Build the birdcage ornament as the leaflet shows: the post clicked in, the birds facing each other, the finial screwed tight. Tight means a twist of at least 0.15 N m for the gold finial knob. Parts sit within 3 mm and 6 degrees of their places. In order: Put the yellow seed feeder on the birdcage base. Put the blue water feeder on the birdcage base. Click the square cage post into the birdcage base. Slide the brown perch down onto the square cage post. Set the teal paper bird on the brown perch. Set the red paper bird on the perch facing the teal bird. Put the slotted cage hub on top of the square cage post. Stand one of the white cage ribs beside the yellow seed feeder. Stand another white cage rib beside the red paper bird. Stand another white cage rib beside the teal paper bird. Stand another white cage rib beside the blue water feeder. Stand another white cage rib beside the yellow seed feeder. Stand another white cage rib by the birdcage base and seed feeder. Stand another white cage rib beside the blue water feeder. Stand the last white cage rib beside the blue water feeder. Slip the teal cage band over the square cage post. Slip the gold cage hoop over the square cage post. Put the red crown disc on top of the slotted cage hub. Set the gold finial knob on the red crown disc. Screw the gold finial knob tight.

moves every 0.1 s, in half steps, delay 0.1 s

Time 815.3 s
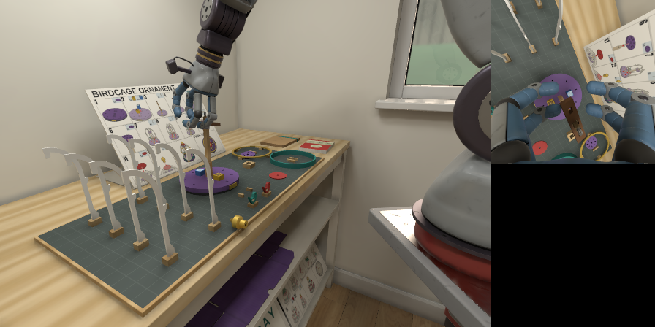C519 R466529418460591510445468577036t519474631i518526630m482526630r482474630e550415363

R507478492
R509476490
R508478494
hold
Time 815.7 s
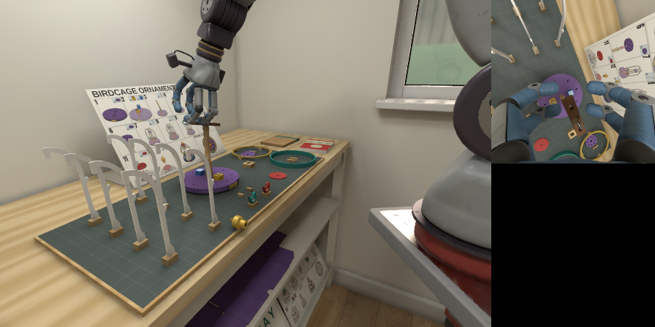C519 R467525416460591509445469577036t519474631i518526630m482526630r482474630e553413361

hold
R500500500
hold
Rm500500501
Rt500495505i500505506m500506506r500494506
Rt500480514i500520515m500520515r500480515
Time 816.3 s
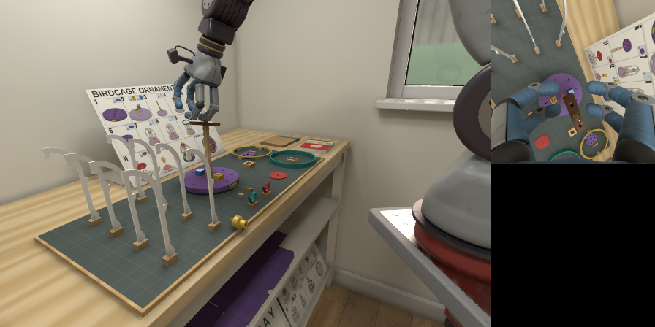C519 R467524416460591509445469577036t519474631i518526630m482526630r482474630e553413361

Rt500467516i500537516m500537516r500463516
Rt500461510i500540510m500540510r500460510
Rt500474503m500527502
Rt500485499i500513499m500513499r500487499
